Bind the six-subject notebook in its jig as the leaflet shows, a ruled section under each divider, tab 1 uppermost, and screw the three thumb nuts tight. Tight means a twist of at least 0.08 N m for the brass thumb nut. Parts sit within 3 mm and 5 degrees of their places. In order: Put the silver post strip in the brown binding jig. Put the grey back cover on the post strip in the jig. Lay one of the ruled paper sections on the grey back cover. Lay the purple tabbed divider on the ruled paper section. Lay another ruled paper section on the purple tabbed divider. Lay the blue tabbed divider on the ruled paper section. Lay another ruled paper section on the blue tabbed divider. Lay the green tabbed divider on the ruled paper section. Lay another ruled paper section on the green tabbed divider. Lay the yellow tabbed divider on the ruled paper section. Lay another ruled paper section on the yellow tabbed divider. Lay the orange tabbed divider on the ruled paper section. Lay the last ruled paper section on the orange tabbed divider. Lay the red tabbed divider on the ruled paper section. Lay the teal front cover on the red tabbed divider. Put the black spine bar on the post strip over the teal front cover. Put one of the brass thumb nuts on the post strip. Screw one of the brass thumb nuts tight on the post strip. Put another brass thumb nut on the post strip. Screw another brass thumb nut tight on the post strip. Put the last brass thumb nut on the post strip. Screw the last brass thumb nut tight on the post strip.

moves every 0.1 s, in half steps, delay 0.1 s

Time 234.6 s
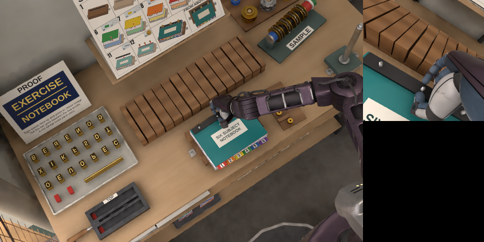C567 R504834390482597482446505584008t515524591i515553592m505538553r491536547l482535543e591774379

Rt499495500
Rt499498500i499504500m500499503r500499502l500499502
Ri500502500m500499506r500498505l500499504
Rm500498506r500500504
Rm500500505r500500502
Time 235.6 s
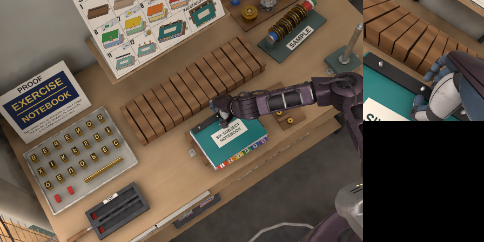C567 R504834390482597482446505584014t514520591i514559592m505536562r491534553l481533548e591774379

R499484498r500500502l501500501
R500472497l500500501
R500462497l500500501
R500456497e503474508
R499464498e502478506
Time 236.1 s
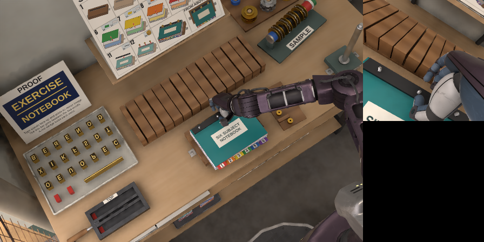C567 R504830390482597483446505584014t514520591i514559592m505536562r491534555l482533549e592772380

Re502488503
R500494497
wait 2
Rt501499501i500501502
Rt501495506i499507508
Rt500484513i498518513
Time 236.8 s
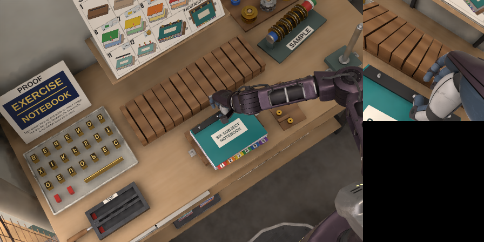C567 R504826390482597482446505584015t514520591i514559593m505536562r491534555l482533549e592770381

Rt501476512i498524510
Rt499475506i500520504
Rt499485500i501512499
Rt498492499
hold
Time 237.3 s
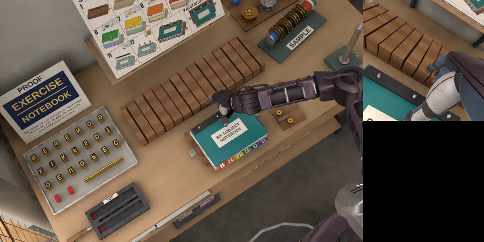C567 R504826390482597482446505584057t514492604i513587604m505536562r491534555l482533549e592770381

hold
R516494498503488500500t500514501i500490500l501499501
R534490498506474501500t500517501i500488500
R552492497507464499500t500515501i500489500
R557496498507460499500t500512500i500489500
R559498497509458498500t500505500i500495500
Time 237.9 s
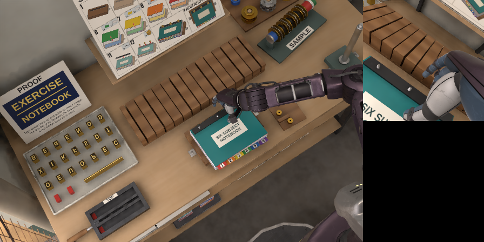C567 R509825390484597483436503576038t513505604i513574605m505536562r491534555l482532550e599768381

R559498497507456499500t500508500i500491500m500500499r500500499l500500498
R559498497507456499500t500499500i500499500m500500501r500499500l500501500e563474496
R560500498507458499500t500504500i500495500m500501500e555474495
R560500498510458500500t500501500i500499500m500500501r500500501l500500501e555476492
R559500497507458499500t500504500i500495500e551482490
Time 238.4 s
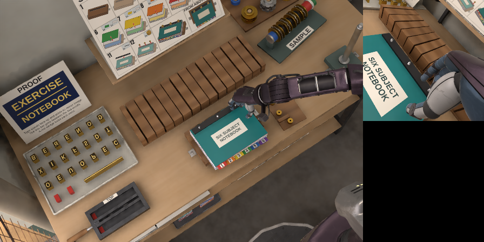C567 R524824390490598485413499550027t513511605i513566606m505536562r491534555l482533550e613763381

R559500497507456499500t500501500i500501500e550482489
R560500498507456499500
R560502498509456498500
R559504497509458498500
R560508496509456498500
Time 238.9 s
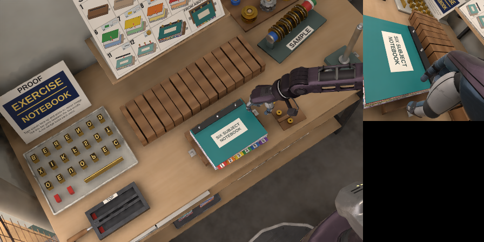C567 R538825390495599489402497518024t513514605i513565606m505536563r491534556l482533550e624760378

R560514496507456499500
R562524497507456499500
R560536498509456498500
R559548497509456498500
R557554498509458498500
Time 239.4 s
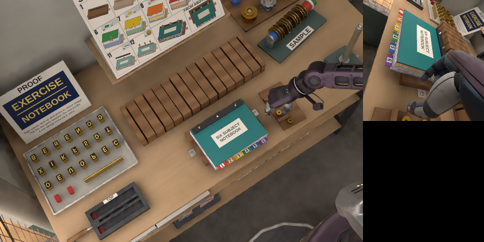C567 R552829390498600494401497483024t513514605i513565605m505536563r491534556l482533550e632761374

R554556498507460499500
R544548498507466499500
R529530498506478501500
R512512498503490500500
hold
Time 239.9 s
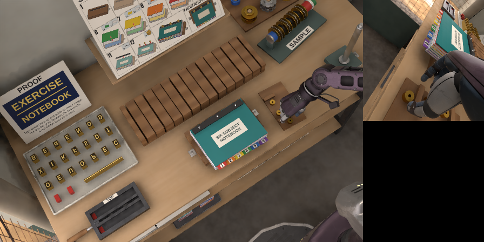C567 R564841390499600500410499456024t513514605i513565605m505536563r491534556l482533550e633765373

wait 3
R499500498
hold
hold
R499512498t500505500i500495500
R499522498
